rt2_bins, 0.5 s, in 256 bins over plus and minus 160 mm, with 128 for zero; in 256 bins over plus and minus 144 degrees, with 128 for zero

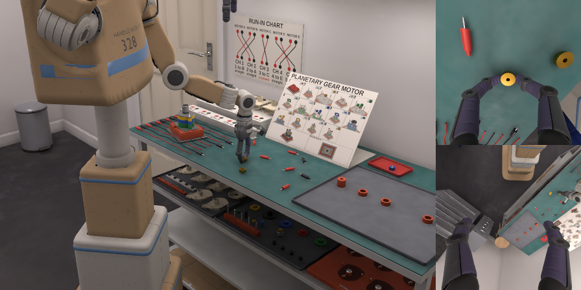R 385 -141 638, 0 0 -100, 0 100 0, 126, tips 0 -74 146, 0 74 147. L 376 356 15, -1 0 -100, -29 -96 0, 20, tips 0 18 145, 0 -18 146. Base. Camera 529 -1328 809, -14 91 -40, 99 14 -1

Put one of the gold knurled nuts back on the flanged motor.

0 128 128 128 128 128 128 0 128 128 128 128 128 128 127 128 158 128 128 128 243 128 135 131 128 117 133 128 128 128
